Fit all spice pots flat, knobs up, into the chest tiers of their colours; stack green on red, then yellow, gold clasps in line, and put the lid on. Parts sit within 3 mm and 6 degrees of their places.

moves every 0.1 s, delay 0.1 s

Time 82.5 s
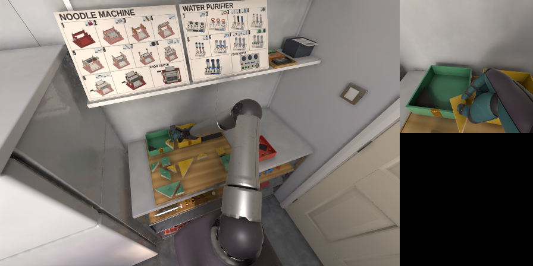C547 R457689414441581493490502600001t516535625i517558626m506543569r490541561l478540555e541585351

R519497576502540499500
R516498567502535499500
R510499548502526499500
R505500530502517499500
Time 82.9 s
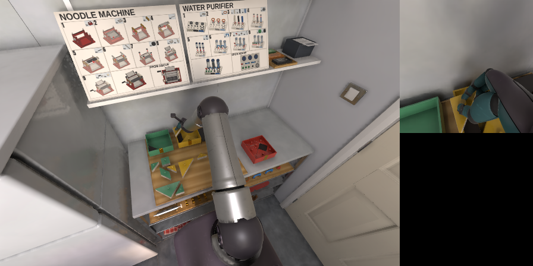C547 R464689440444581519534502594001t516535625i517558626m506544569r490541561l478540555e512582350

R502501514
hold
hold
hold
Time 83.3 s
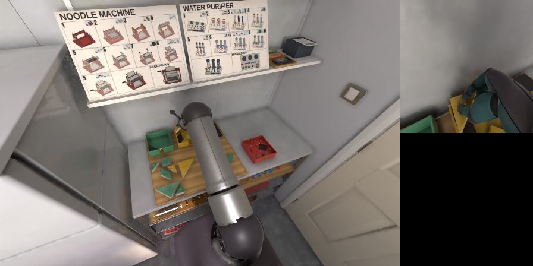C547 R465689446447581525543500590001t516535625i517558626m506543569r490541561l478540555e499585348

hold
hold
hold
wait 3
R502502499499497500500
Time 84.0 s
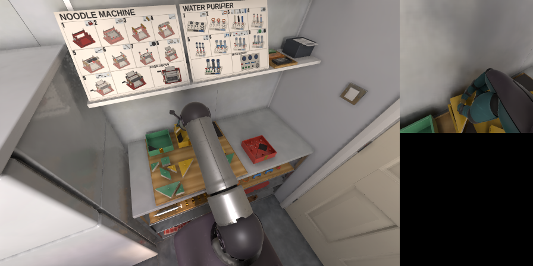C547 R465690446447581526543500590001t516535625i517558626m506543569r490541561l478540555e498585348

R502504499499494500500
R503507499499494500500
R502509499
R500513500
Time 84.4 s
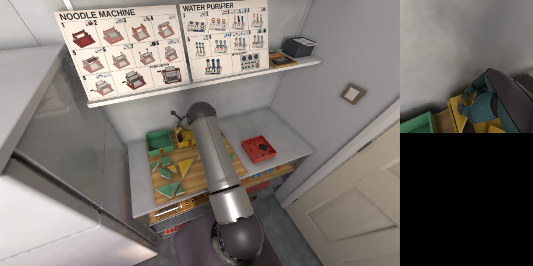C547 R465692445446582522539501592001t516535625i517558626m506543569r490541561l478540555e502586349

R498517500
R498519500
R499517500
R501511499
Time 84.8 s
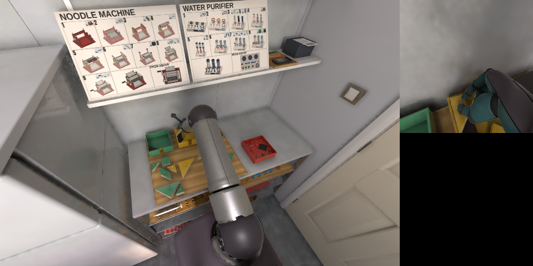C547 R465697446446582521538501593001t516535625i517558626m506543569r490541561l478540555e504591351

hold
hold
hold
R500505499
R500510499
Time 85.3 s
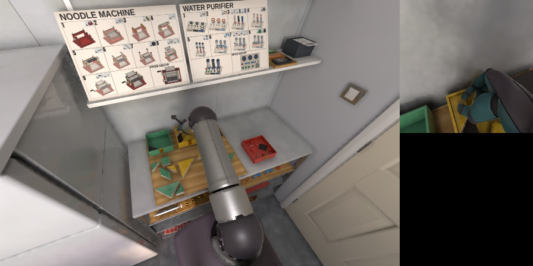C547 R465700446446581521538501592001t516535625i517558626m506543569r490541561l478540555e504593352

R500512499
R501509500
hold
hold
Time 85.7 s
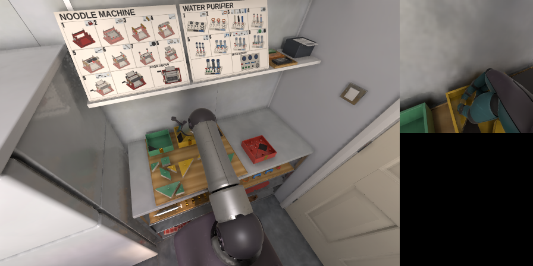C548 R465703446446581521538501592001t516535625i517558626m506543569r490541561l478540555e504596353

hold
R501500499t500504499i500496499
Rt500501500i500499500
Rt500499500i500501500
Rt500497500i500503500
R500495499t500495500i500505500
R500487499t499493500i499508500m500500502r500500502l500500502
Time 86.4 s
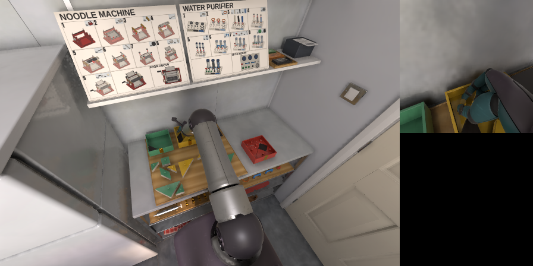C547 R465704446446581521538501592003t516534625i516559626m506543569r490541561l478540555e504597353

R500475498i499505500m500499503r500499503l501499503
R501467494500498499500t499497500m500499503r500498503
R500467483499494496500t499500500m500500502r500499503l500499503
R499473468498488492500m500500502l500500502
